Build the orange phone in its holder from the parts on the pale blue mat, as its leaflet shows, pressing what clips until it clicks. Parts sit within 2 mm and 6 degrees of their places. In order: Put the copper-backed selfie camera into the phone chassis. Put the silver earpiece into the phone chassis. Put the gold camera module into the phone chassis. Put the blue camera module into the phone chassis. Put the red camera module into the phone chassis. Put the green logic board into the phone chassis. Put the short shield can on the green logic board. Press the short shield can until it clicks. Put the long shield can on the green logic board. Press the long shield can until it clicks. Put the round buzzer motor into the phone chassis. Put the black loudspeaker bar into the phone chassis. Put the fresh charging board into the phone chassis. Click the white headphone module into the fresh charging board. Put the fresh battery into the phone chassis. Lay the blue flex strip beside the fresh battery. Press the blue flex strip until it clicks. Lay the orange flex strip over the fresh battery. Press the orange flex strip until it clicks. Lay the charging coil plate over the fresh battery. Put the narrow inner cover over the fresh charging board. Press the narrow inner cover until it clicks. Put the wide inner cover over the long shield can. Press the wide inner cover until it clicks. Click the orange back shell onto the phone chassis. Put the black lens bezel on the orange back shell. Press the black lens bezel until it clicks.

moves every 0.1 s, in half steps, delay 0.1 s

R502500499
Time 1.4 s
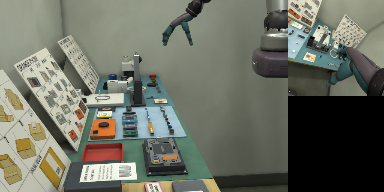C515 R540538629500600500402500522096t515488623i521606624m504606625r487607622l472604602e636432610

B501504504
B505515515
B510530530
R497498492 B513543543
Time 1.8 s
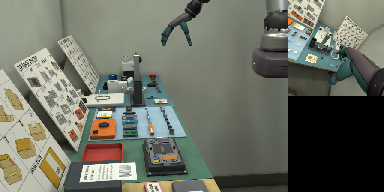C515 R537538623500600499402500519096t515488623i521606624m504606625r487607622l472604602e634432607

B515552552
B516555555
B516553553
B514547547
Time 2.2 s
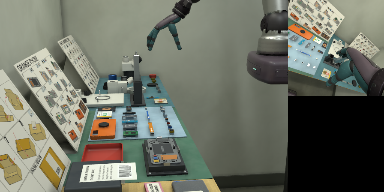C515 R521538584500600500400500503096t515488623i521606624m504606625r487607622l472604602e620432585

B511536537
B507522523
hold
hold
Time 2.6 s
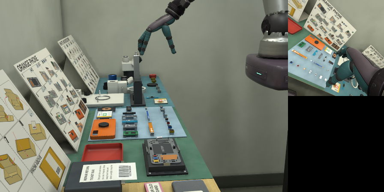C515 R514538558500600501400500494096t515488623i521606624m504606625r487607622l472604602e612432567

hold
hold
hold
hold
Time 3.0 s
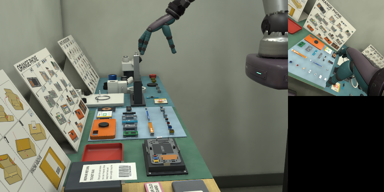C515 R515538560500600500400500494096t515488623i521606624m504606625r487607622l472604602e612432567

hold
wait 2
Ri499500500m500490500r500497501
Ri497500500m500466493r500476499l501488505
Ri495500500m501445471r501442481l504457504
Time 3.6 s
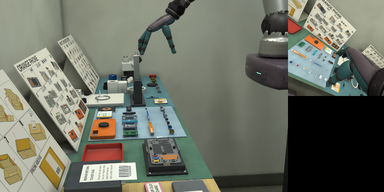C515 R515538560500600500400500494096t515488623i521606624m504604625r487606622l472604602e612432567

Ri495500500m502451457r502440455l507437481
Rm502473461r503461449l506450456
Rm501492479l503477457
Rm500498493r501499488l500498475
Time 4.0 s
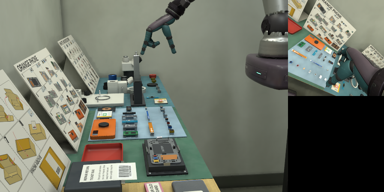C515 R515538560500600500400500494072t515488623i516605624m506546585r489541582l478541586e612432567

Rm500499495r500499497l500500494
Rr500501496l500501496
hold
Rr500500499l501500498
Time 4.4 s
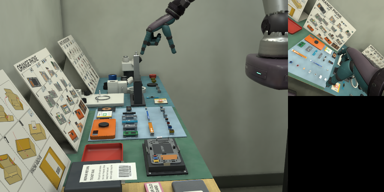C515 R515538560500600500400500494072t515488623i515605624m506543575r490539568l478538562e612432567

Rr500500499l501500500
hold
Rr500501499
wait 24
R503506497t500511501i500484500
R504514494i500483498
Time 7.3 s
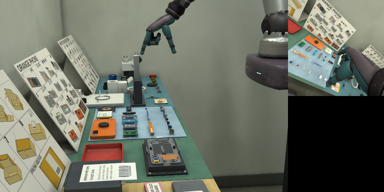C515 R515538560500600500400500494071t515488623i515605624m506543575r490540566l479539560e612432567

R506526487500502500500t500513501i500485495
R506538483t500510496i501486483
R508550476500504500500t500512490i501488486
R509558473500506500500t501513483i501490490
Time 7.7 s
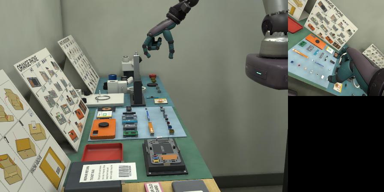C515 R515542558500600500400500495046t515503624i515583618m506543575r490540566l479539560e609432566

R510562471t501510486i501491498
R511558472501504502500t501511491i502488499
R511556472500504500500t501510497i501492500
R511560472500504500500t501512499i501495500
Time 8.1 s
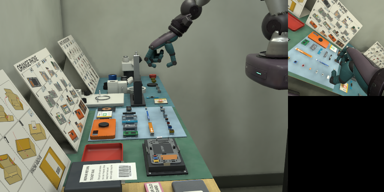C515 R517554552500600500400500498021t517519607i517567608m506543575r490540566l479539560e600432559

R512566468500506500500i500497500
R512572468501506502500t500506500
R513576465501506502500t499496499i500498499
R512576470503506501500t500503497i501491496m500500498r500500498l500500498
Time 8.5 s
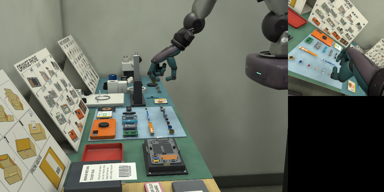C515 R518566546500600499400500501009t517530607i518563608m506543574r490540566l479539560e587435549

R513572472t500501500i500499500m500501500r500500501l500500499
R511564477502504499500i500502501r500500501
R508556482500504500500t500498501m500500501l500500501
R505548490t501500501
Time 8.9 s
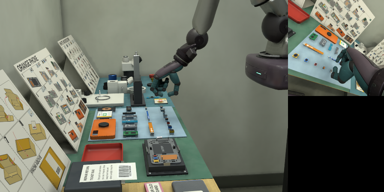C515 R520579541500600500400500504008t517530606i518562607m506544574r490540566l479539559e573442540

R504540494
R504536499t500502500
R502534499
R503532501
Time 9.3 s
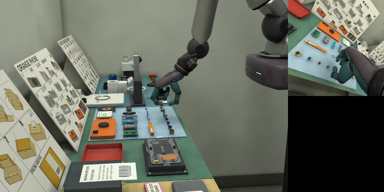C515 R521586540500600500400500505008t518531607i518563608m506543574r490540566l479539560e565448537

R503532501
R503528501
R501524502
R501516502
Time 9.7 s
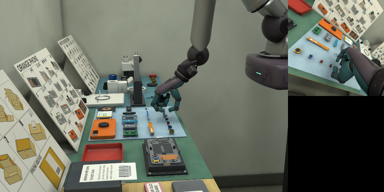C515 R521592540500600500400500505007t517531606i518563608m506543574r490540566l479539560e559453537

R501512502
hold
hold
R503500501
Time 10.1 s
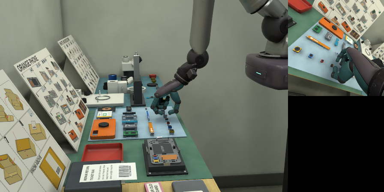C515 R520594540500600500400500505007t517531606i518563608m506543574r490540566l479539560e556455537

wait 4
R503498501
R505498502
hold
hold
hold
R500502500500496500500
R501504497500490500500
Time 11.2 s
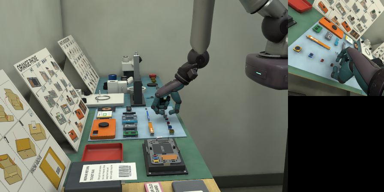C515 R521594540500600500400500505007t517531606i518563608m506543574r490540566l479539560e556455537

R500508496498486501500
R502512495498484501500
R502514495498486501500
R501512497500490500500
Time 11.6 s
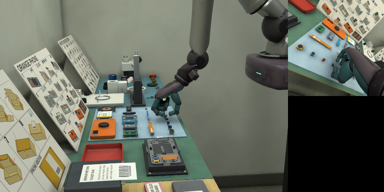C515 R521595540500600500400500498007t517531606i518563608m506543574r490540566l479539560e555456540

R502508499
R501506502
hold
R501500502
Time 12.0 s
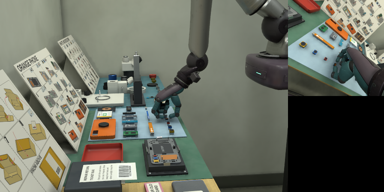C515 R521597539500600500400500493007t517531606i518563608m506543574r490540566l479539560e553458541

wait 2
Rt500504500i500495500
hold
Ri500495500
Rt500502500i500495500
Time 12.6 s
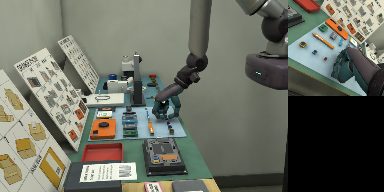C515 R521598539500600500400500493004t517533606i518561608m506543574r490540566l479539560e553458541

Ri500495500
Rt500497500i501495500
Rt500498500i500499500
Rt501502498i501498498m500500499r500500498l500500499
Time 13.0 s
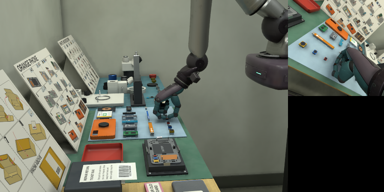C515 R521597539500600500400500493000t517535607i519555608m506543574r490540566l479539560e553458541

Rt501504498i501497498m500500497r500500497l500500497
Rl501500497
Rt500503499m500500497r500500497
R503496501m500500497r500500497l501501498
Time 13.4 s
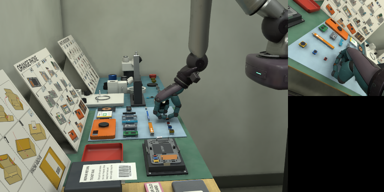C515 R521598539500600500400500493000t518534606i519555608m506543572r490540564l479539558e553458541

R503490501m500500497
R503480501i500497498m500500497r500501497l500501498
R499472496
R494466485
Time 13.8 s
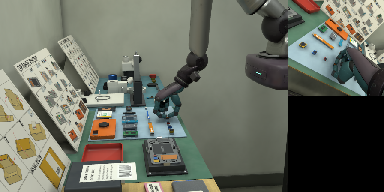C515 R521596539500600500400500493000t518534606i519555608m506543568r491540561l479540555e554457541

R486464467
R477464444
R470470419
R465478394
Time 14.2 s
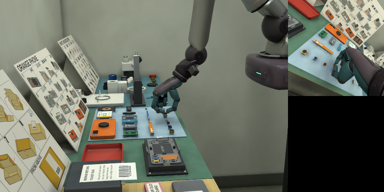C515 R519590534500600500400500494000t518534606i519555608m506543567r491541560l479540554e560452537

R468488371
R472494355
R484496346
R495498342
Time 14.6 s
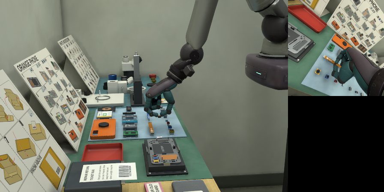C515 R512588513500600500400500494000t518534606i519555608m506543567r491541560l479540554e565451519

R503498341
R507498340
R510498341
R510500341
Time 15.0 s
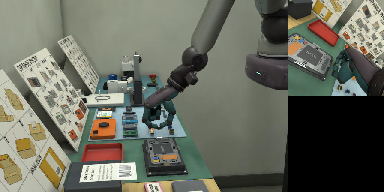C515 R511588485501600500400501494000t518534606i519555608m506543567r491541560l479540554e578457493

R509500352
R509504367
R509506392
R506510419
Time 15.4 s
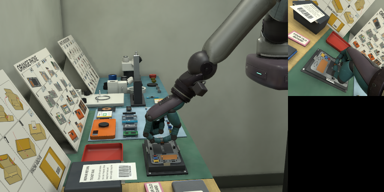C515 R512588461501600500400501494000t518534606i519555608m506543567r491541560l479540554e601472469

R504510447
R503512473
R503508490
hold
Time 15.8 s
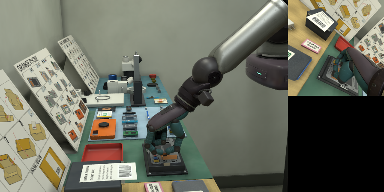C515 R513590446500600500400500493000t518534606i519555608m506543567r491541560l479540554e609483463

hold
hold
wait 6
R500500504494502500500
R500502506489506500500
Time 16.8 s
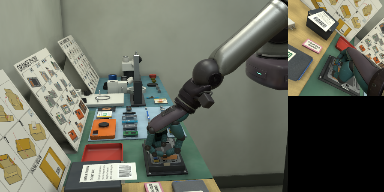C515 R513591446500600500400500493000t518534606i519555608m506543567r491541560l479540554e609484462

R498504507483508500500
R498506507481510501500
R498506507483508500500
R500508506489506500500
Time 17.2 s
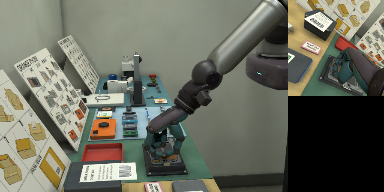C515 R513592446500600491400500498000t518534606i519555608m506543567r491541560l479540554e603479465

R501506502494502500500
R503506501
R503504501
hold
